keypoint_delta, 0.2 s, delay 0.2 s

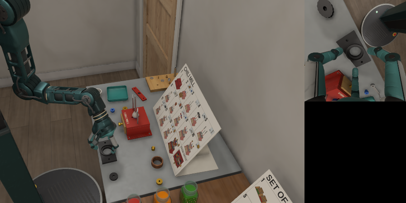R -172 974 793, 0 100 0, -73 0 69, 72, tips 0 -44 152, 38 22 152, -38 22 152. Base. Camera 1025, 2 67 74, 100 -3 0

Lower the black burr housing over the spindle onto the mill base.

R501520500504501499495501503t500500500i500500500m500500500 B500500500
